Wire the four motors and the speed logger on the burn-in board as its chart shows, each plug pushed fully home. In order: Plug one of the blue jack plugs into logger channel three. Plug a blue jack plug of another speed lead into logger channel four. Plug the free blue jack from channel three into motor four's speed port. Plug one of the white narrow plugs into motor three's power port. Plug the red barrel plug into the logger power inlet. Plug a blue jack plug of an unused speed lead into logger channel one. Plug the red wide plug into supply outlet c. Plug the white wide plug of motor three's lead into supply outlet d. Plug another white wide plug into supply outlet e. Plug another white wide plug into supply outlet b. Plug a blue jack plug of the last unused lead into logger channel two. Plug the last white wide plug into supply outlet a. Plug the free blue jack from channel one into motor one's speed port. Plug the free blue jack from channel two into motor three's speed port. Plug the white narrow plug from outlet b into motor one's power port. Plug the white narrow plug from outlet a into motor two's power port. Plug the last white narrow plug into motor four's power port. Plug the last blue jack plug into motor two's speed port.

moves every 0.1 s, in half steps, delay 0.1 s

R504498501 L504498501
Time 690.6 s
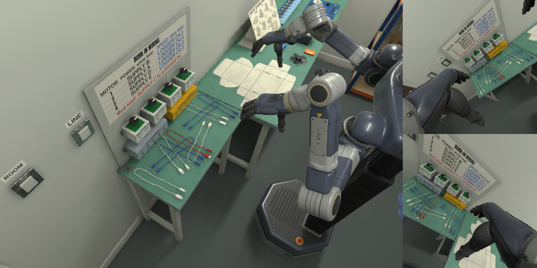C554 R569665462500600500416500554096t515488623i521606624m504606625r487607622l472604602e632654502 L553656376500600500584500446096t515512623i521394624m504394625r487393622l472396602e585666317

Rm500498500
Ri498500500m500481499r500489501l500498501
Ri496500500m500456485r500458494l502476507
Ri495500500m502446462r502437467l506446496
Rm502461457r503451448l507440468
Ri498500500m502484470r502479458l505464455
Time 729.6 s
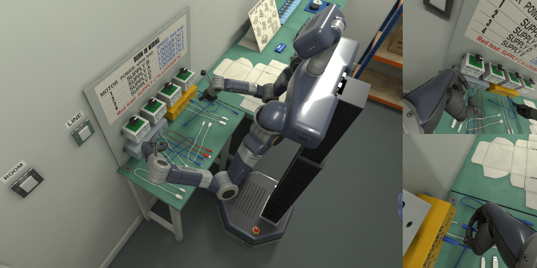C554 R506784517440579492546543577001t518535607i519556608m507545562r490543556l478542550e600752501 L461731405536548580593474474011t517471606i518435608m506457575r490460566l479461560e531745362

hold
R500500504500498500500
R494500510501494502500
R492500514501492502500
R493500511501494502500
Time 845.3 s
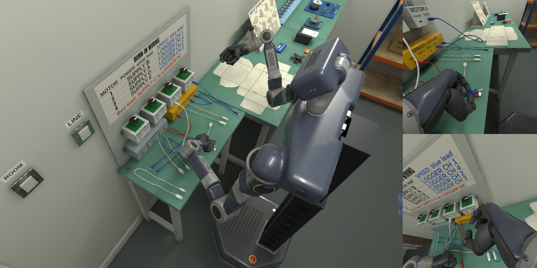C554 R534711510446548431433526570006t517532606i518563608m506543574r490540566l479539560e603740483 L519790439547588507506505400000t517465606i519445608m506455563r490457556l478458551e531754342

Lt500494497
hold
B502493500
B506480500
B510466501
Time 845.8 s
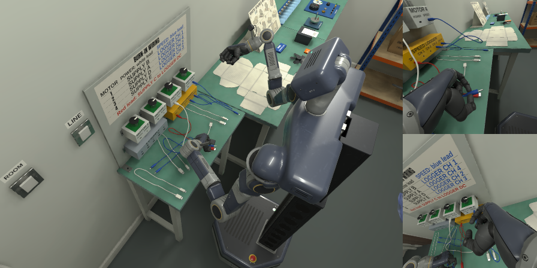C554 R534710512446549431433525570006t517532606i518563608m506543574r490540566l479539560e604740486 L519790441547588508506506400000t517465606i519445608m506455563r490457556l478458551e532754345

B513457501
L505500509 B514452500
B513453500
B511460501
B508471501
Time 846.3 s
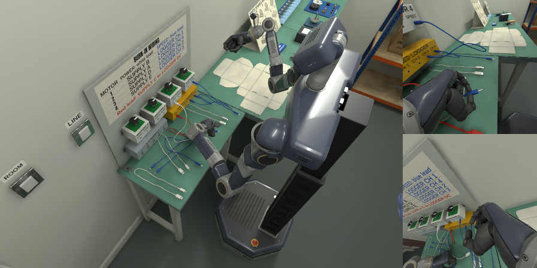C554 R540712538447548430433526569006t517532606i518563608m506543574r490540566l479539560e609740507 L525791466547588507506504400000t517465606i519445608m506455563r490457556l478458551e537754366

B504486500
hold
hold
hold
hold
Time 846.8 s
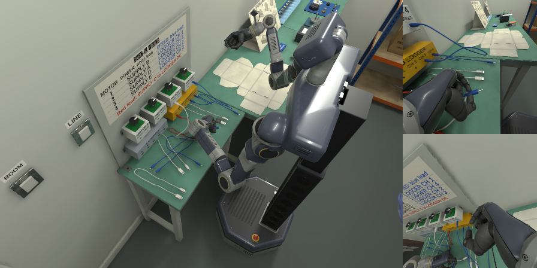C554 R541711540447548431433525569006t517532606i518563608m506543574r490540566l479539560e611740514 L526790469547588508506505400000t517465606i519445608m506455563r490457556l478458551e540754373

hold
hold
hold
hold
hold
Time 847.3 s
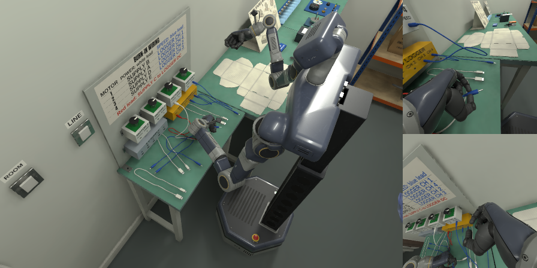C554 R542711542447548430433526569006t517532606i518563608m506543574r490540566l479539560e611740515 L527790470547588507506505400000t517465606i519445608m506455563r490457556l478458551e539754373

hold
hold
hold
hold
L502486499500492500500
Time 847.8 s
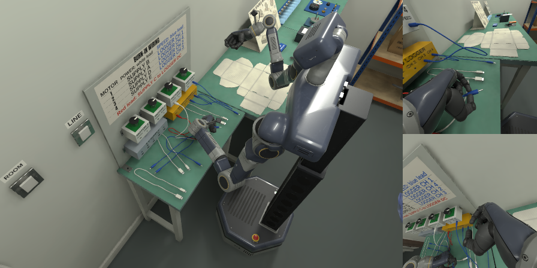C554 R541711542447548430433526569006t517532606i518563608m506543574r490540566l479539560e611740514 L527790470547588507506505400000t517465606i519445608m506455563r490457556l478458551e539754373

L505472501500484500500
L511462507497476499500
L515460514496466498500
L521462520495456499500t499494497
L520464523494450497500t499492496i501509494
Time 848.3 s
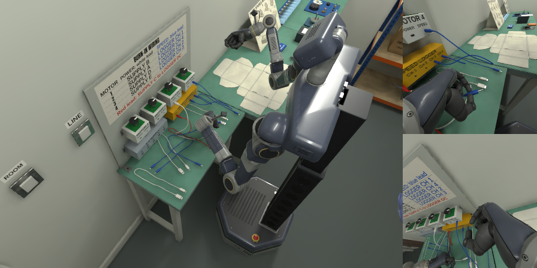C554 R541711542447548430433526569006t517532606i518563608m506543574r490540566l479539560e611740514 L529781474545588518534502406000t517465606i519445608m506455563r490457556l478458551e548756373

L517470522497448495500t500491495i502510493
L512476521497446495500t500489495i502511493
R501498497 L508482518497444495500t501488494i503512492
L505486516498444497500t501487493i501513491
L500490512498446497500i500512492
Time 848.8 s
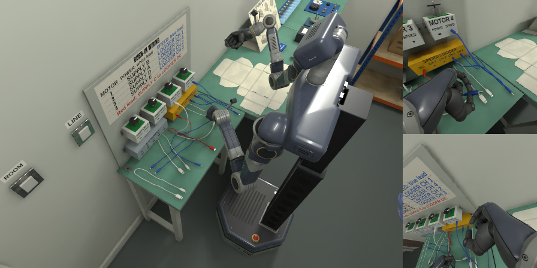C554 R541711542447548430433526569006t517532606i518563608m506543574r490540566l479539560e611740515 L532775480536587534572497431000t515465607i520445608m506455563r490457556l478458551e553757373

L494490510498446497500i503513492
L490492510498444497500
L486496508498444497500
L482498506500444496500
L479500503500446496500
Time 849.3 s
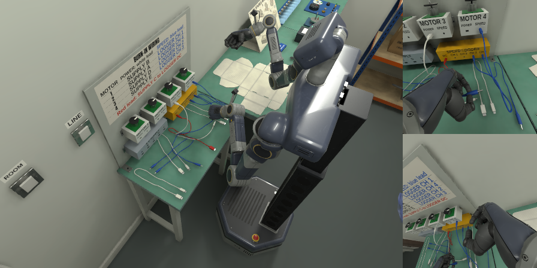C554 R541711542447548430433526569006t517532606i518563608m506543574r490540566l479539560e611740515 L529774484518587547597493477000t515465606i519445608m506455563r490457556l478458551e548756379

L474500503500446496500
L470502504501444497500t503488494i503512492e465480555
L464504502499446498500t503487493i503513491
L458506499499446498500
L453508499501446497500t502491496i502510494
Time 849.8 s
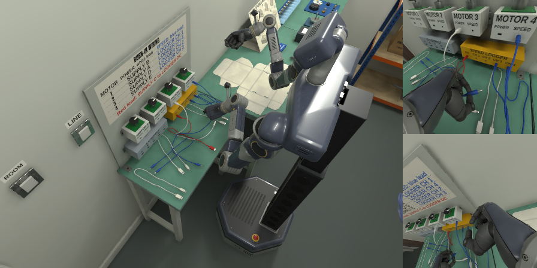C554 R541711542447548430433526569006t517532606i518563608m506543574r490540566l479539560e611740514 L518775486492587549594490534000t515465606i519445608m506455563r490457556l478458551e539751395

L448510498501446497500t501495498i501507496l500500499
L439514498501448497500
L433518500499450498500t501494497
L433520500499456498500i502507495
L438520501501464497500t501492496i502508494
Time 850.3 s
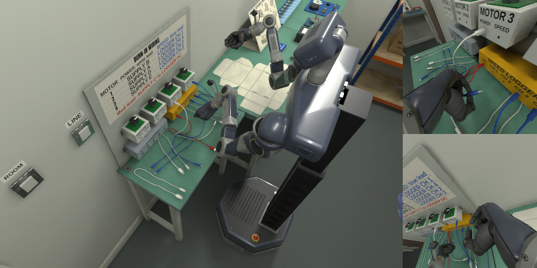C554 R541711542447548430433526569006t517532606i518563608m506543574r490540566l479539560e611740514 L502779486473587541570488571000t515465607i519445608m506455563r490457556l478458550e536745407

L449520504501472497500t501490495i502510493
L460516507500478500500t502489494
L473510506500486500500t502488494i501511493
L486506504500492500500t503486493i500512493
L494504501500496500500t502491495i500509495
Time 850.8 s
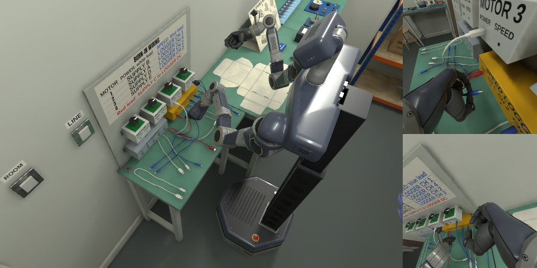C554 R541711542447548430433526569006t517532606i518563608m506543574r490540566l479539560e611740514 L490784488465587534552488584000t515465606i520446608m506455563r490457556l478458550e534738417

Lt502494497i502506496
hold
Li499506496
hold
hold
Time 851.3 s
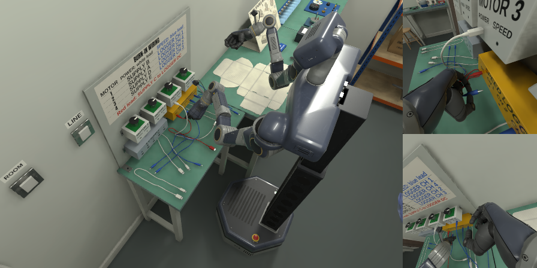C554 R541711542447548430433526569006t517532606i518563608m506543574r490540566l479539560e611740514 L489784488465587534551488585000t516465606i519445608m506455563r490457556l478458550e534737418

hold
hold
L495498499501496497500
L488500503498494497500
L485500506497494495500
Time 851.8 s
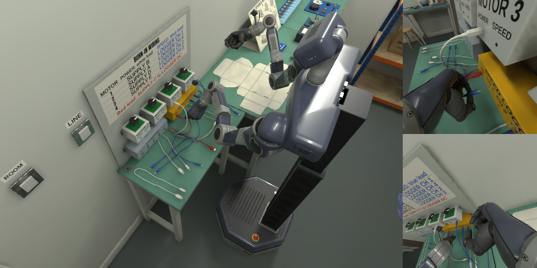C554 R542711542447548430433526569006t517532606i518563608m506543574r490540566l479539560e611740514 L488784489465588532549488586000t516465606i519445608m506455563r490457556l478458550e534735420

L487498505497494495500
L490498503
L493498500
L495498499
L495498499
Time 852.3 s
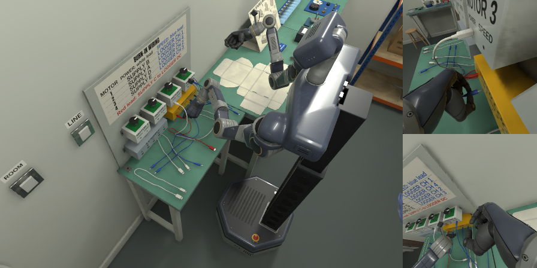C554 R542711542447548430433526569006t517532606i518563608m506543574r490540566l479539560e611740514 L485785490467589530546488588000t516465606i519445608m506455563r490457556l478458550e533732424

L497498499
L498498501
L498498501
L497498499
hold
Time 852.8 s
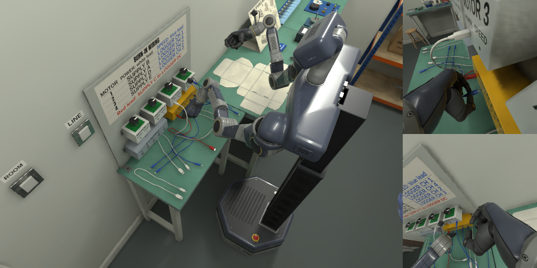C554 R542711542447548430433526569006t517532606i518563608m506543574r490540566l479539560e611740514 L484785491467589530546488588000t516465606i519445608m506455563r490457556l478458550e533731425

hold
L499498498502500503500t501493497i502508495l500500501
L498496501504498507500t501489495i502511493
L495494503507498512500t502486493i503513491
L493494504508498514500t503484491i502515489
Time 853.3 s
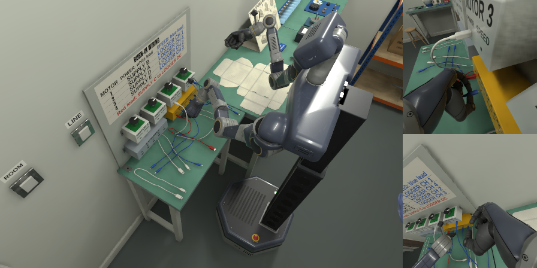C554 R542711542447548430433526569006t517532606i518563608m506543574r490540566l479539560e611740514 L483784491462587532546488588000t515465606i521445608m506455563r490457556l478458551e533731424

L491494505505500509500t504482489i502518487
L491496505t505480488i505520485
L490498503t505478486i505522482
L489496504t505477485i506523481
L487496505
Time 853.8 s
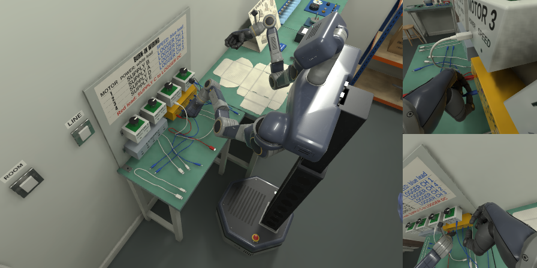C554 R542711542447548430433525569006t517532606i518563608m506543574r490540566l479539560e611740514 L482784492459585533546488588000t515464606i519445609m506455563r490457556l478458551e534731424

L486496508
hold
L489496504
L494496501
hold
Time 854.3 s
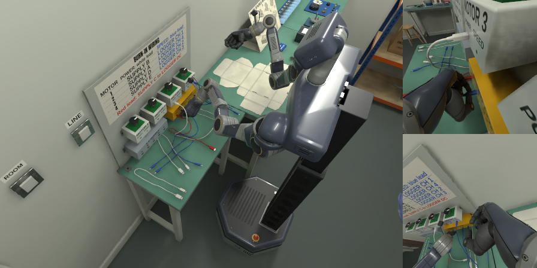C554 R542711542447548430433525569006t517532606i518563608m506543574r490540566l479539560e611739514 L481784493459585533546488588000t514464605i518444609m506455563r490457556l478458551e533729426

Lt505483491i504519486
L497498499t502494497i502507496
L500498496500500500500t500501500i500499500
Lt499502500i499498500
L501498497t500504500i499496500
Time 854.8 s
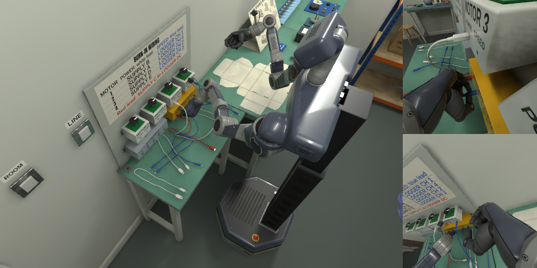C554 R541711542447548430433526569006t517532606i518563608m506543574r490540566l479539560e611739514 L481784493459585533546488588001t513465605i519443609m506455563r490457556l478458551e533730425

L504492495t500505502i499496500
L508482493t502508501i499491499m500501505r500502504l501502502
L512474489t503504500i499493499m500501506r500501503l500501503
L519468485i500496499m500500506r500502506l501502505e491510484
L529466479t502499500m500500506r500500504l501500504
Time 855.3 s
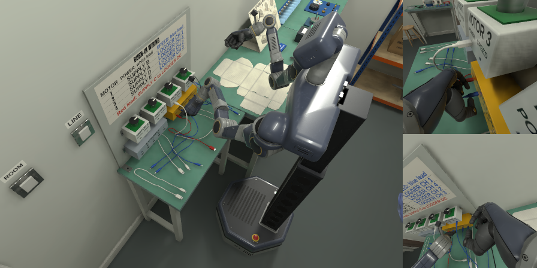C554 R542711542447548430433526569006t517532606i518563608m506543574r490540566l479539560e611740514 L483778491459585534546488588012t516472606i517434608m506456569r490459560l478460554e532732423

L539470475500502500500m500500505r500500504l501500502
L546478476502516499500r500500502l500500502
L553488476502534496500m500500502r500500502
L567500473505548493500r500500502l500500502
L581506472507560489500
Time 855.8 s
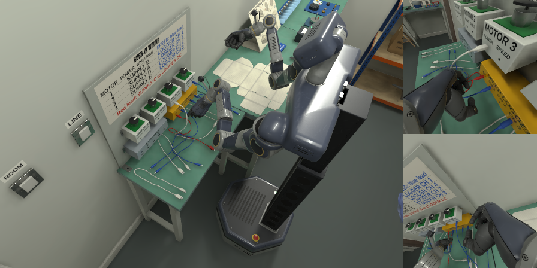C554 R542711542447548430433526569006t517532606i518563608m506543574r490540566l479539560e611740514 L498774485471585544565484574011t517472606i518434608m506456574r490459565l478460558e534744408

L580510475506566487500r500501501l501500501
L573510479505568488500
L564512479503570489500r500501501e531530422
L554514478501570490500
L547514477499572494500
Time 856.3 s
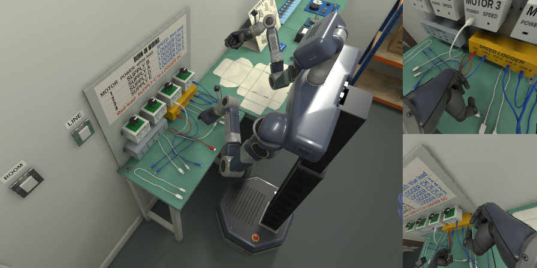C554 R542711542447548430433526569006t517532606i518563608m506543574r490540566l479539560e611740514 L517777480509585553593474526011t517472606i518434608m506456574r490460566l479460559e541753388

L543514478499572494500
L534514476498572497500
L527514475497572499500
L522516474498574501500
L518516471501574502500
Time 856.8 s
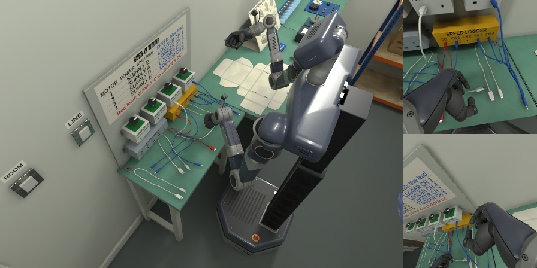C554 R542711542447548430433526569006t517532606i518563608m506543574r490540566l479539560e611740515 L529782473545585529584470455011t517471606i518434608m506456574r490460566l479460559e552757375

L513516470502574503500
L507518468502574503500
L501518465505572504500
L496518461507572505500
L492518458509572504500e460492498
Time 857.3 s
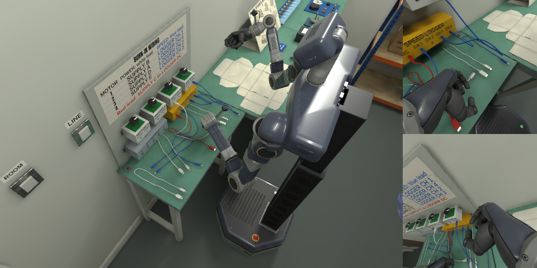C554 R541711542447548430433526569006t517532606i518563608m506543574r490540566l479539560e611740515 L530786464552586500543474413011t517471606i518434608m506456574r490460566l479460559e551757374

L487520457513572502500
L479524452513572499500
L474526451515570498500
L470526453516562495500
L472526456513552495500
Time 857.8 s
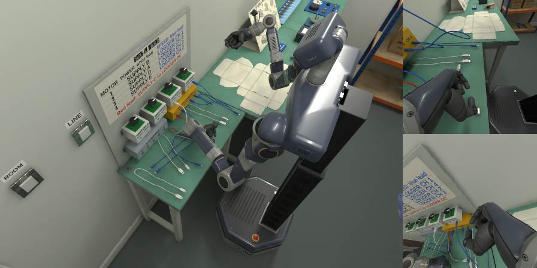C554 R541711542447548430433526569006t517532606i518563608m506543574r490540566l479539560e611740515 L525793451544587478478487403011t517471606i518434608m506456574r490460566l479460559e539754374

L478526466511542496500
L484524477508534498500
L492518486503524498500
L499512494502516499500
L501506497
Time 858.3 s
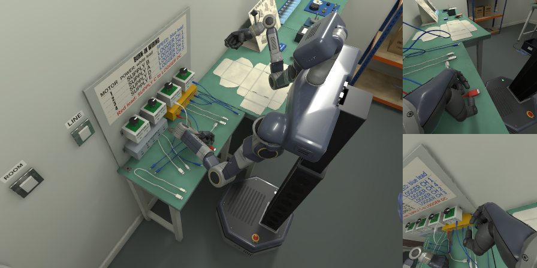C554 R541711542447548430433526569006t517532606i518563608m506543574r490540566l479539560e611740515 L520799444539588471448495415011t517471606i518434608m506456574r490460566l479460559e529750377

hold
hold
hold
hold
L502500499
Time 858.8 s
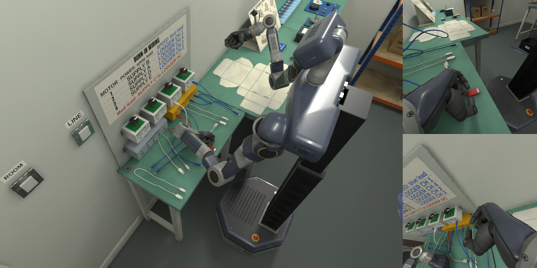C554 R541711542447548430433526569006t517532606i518563608m506543574r490540566l479539560e611740515 L520800444538588471446495416011t517471606i518434608m506456574r490460566l479460559e528749377

hold
L502500499
hold
hold
hold
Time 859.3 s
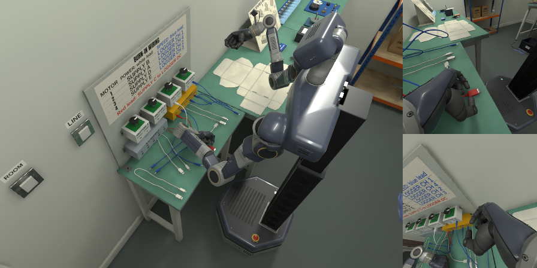C554 R541711542447548430433526569006t517532606i518563608m506543574r490540566l479539560e611740515 L520800444538588471446495416011t517471606i518434608m506456574r490460566l479460559e528749378

hold
hold
hold
hold
hold
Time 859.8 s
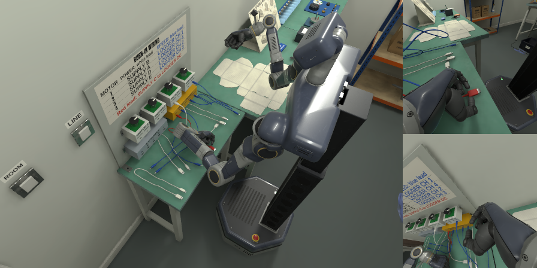C554 R541711542447548430433526569006t517532606i518563608m506543574r490540566l479539560e611740515 L520800444538588471446495416011t517471606i518434608m506456574r490460566l479460559e528749378

hold
L506504499503500498500
L511508498507500496500
L511508498507498496500
L509508499
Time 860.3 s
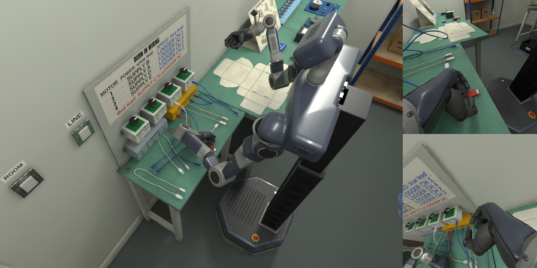C554 R541711542447548430433526569006t517532606i518563608m506543574r490540566l479539560e611740515 L521802445540588474447499415011t517471606i518434608m506456574r490460566l479460559e530750377

L504512500502500499500
L502516499
L501516497
L501512497
L501506497
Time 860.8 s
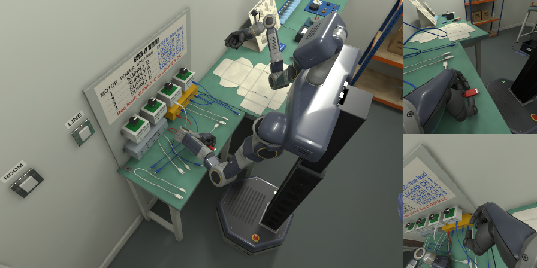C554 R541711542447548430433526569006t517532606i518563608m506543574r490540566l479539560e611740515 L522805445541588474447500416011t517471606i518434608m506456574r490460566l479460559e530750377

hold
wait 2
Lt500496500i500505500
hold
hold
Lt499497500i500505500
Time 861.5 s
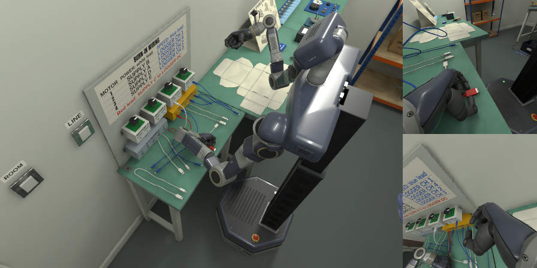C554 R542711542447548430433526569006t517532606i518563608m506543574r490540566l479539560e611740514 L522805445540588475446500416008t518470606i518437608m506456574r490460566l479460559e530750378

hold
Lt499500500i500502500
Lt500496498i501506497m500500499r500500499l500500499
Lt501489494i502512493m500500497r500500497l500500497
Lt502482491i504517490
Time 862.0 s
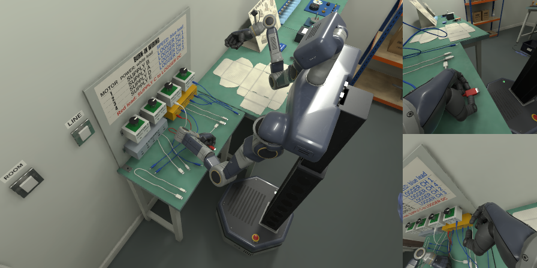C554 R542711542447548430433526569006t517532606i518563608m506543574r490540566l479539560e611740515 L522805445540588475446500416005t518468605i518439607m507456574r490460566l479460559e530750378

Lm500500497r500500497l501500498
L501502497m500500497r500500497l501499498
L500498496m500500497l501499498
L500490496m500500497r500500497l500500498
L501484497t501485491i503516491m500500497l500500498
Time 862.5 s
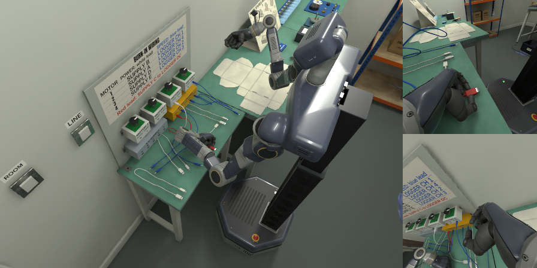C554 R541711542447548430433526569006t517532606i518563608m506543574r490540566l479539560e611740515 L522805445540588475446500416004t519467606i518439607m507456569r490460561l479460555e530750378

L501478497t500489494i502512494m500500497r500499497l500500498
L501474497t499493496i501508496m500500497r500499497l500499498
L499472498500494500500t500493497m500500497l500499498
L494468497500484500500m500499498r500499498
L483464491499472503500l500499499
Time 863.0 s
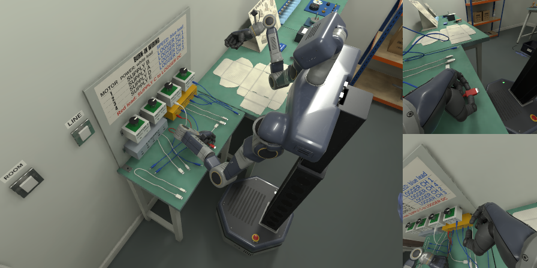C554 R541711542447548430433526569006t517532606i518563608m506543574r490540566l479539560e611740515 L521798445541588476450500414005t518467606i518440608m507456564r490459557l478459551e532751376

L468462488499462505500
L455462487500454507500r500498500e524508474
L448464486498446508500t501491496i502510495
L445470485497442506500i502509495
L447474484496440505500t501490495i502511494
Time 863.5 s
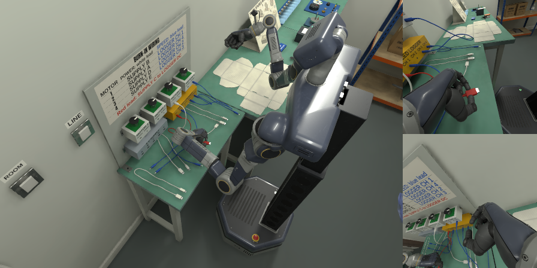C554 R541711542447548430433526569006t517532606i518563608m506543574r490540566l479539560e611739514 L512789443543590491485497401005t518467606i518440608m507455563r490457556l478458551e538754371

L450478485496440505500t501488494i502512493
L453482486496442505500t501486493i503514492
L454484485495440503500t501484492i503515491
L457486486495440503500t501485492m500500499r499500499
L460488486497440502500i500515490
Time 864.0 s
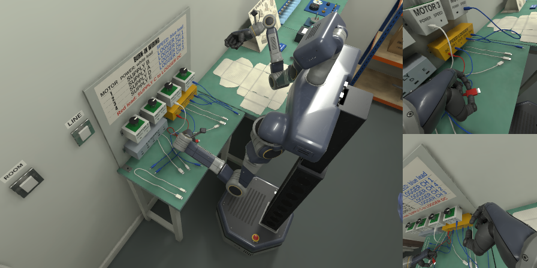C554 R541711542447548430433526569006t517532606i518563608m506543574r490540566l479539560e611740514 L496783440538592513547493412004t518467606i522440608m507455563r490457556l478458551e551757370

L461488485497440502500i499515491
L464488486498440501500t502488494i500512493
L467490487497440499500t502487493i500514492
L467492487499438498500t501491495i497510494
L468492488500438500500t501492496i498509495
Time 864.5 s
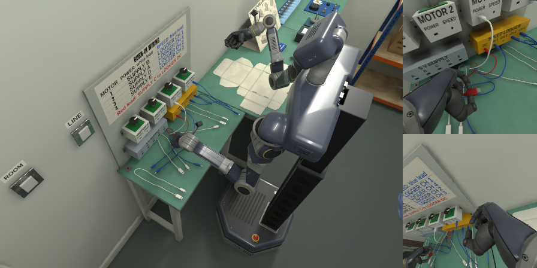C554 R541711542447548430433526569006t517532606i518563608m506543574r490540566l479539560e611739514 L485780437525592529588491453004t518467606i523440608m507455562r489457556l478458551e558757372

L470494487500440500500t501493497i497508495
L470496487502440499500t502491495i501510494
L472498488503438501500t502489494i502511493
L472498488504438502500t501493497i501508496
L472498488504438502500t501491496i502510495
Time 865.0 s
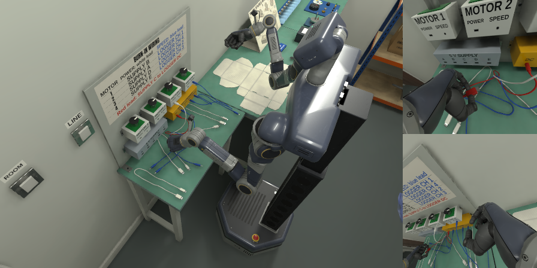C554 R541711542447548430433526569006t517532606i518563608m506543574r490540566l479539560e611739514 L475779435504592540599491509005t519467606i518440608m507455562r489457556l478458551e559758372

L470500487504438502500i502509496
L468502488505438504500i502509495
L467506491506440506500t500489494i502511494e448494507
L466508494504444507500t500487493i502513492
L465510495504448507500t501485492i503514491
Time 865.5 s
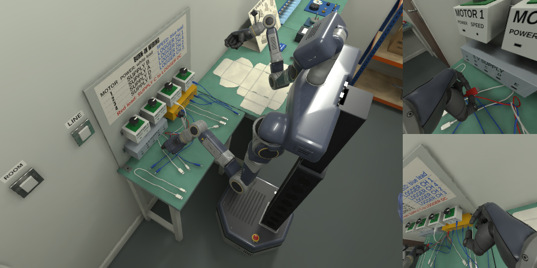C554 R541711542447548430433526569006t517532606i518563608m506543574r490540566l479539560e611740515 L467780433480590539581493558005t519467606i518440608m507455562r489457556l478458551e551757373

L467514503503458505500t501483491i503516490
L469516506502468503500t501487493i503512493
L476512507501476502500t500492496i501508496r500499499
L485508506500484500500
L492504502500490500500
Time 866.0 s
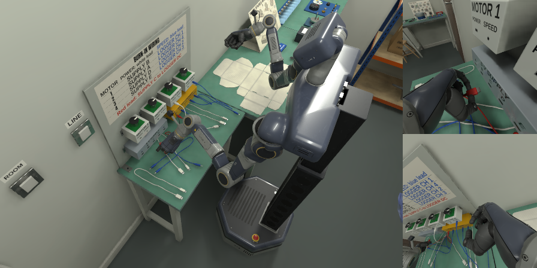C554 R541711542447548430433526569006t517532606i518563608m506543574r490540566l479539560e611740515 L457784434463588530554495584005t519467606i519440608m507455562r490457555l478458551e536753380

L497502499
hold
hold
hold
L494500501494504501500
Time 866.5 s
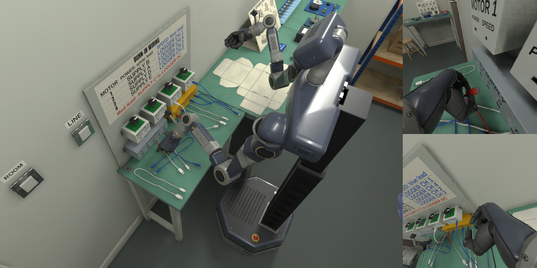C554 R542711542447548430433526569006t517532606i518563608m506543574r490540566l479539560e611740515 L456784434462588528551495586005t519467606i518440608m507455562r490456555l478458551e535752381

L488500507488508500500
L484500509486510499500
L486498508487510501500
L490498506491506501500
L492498502
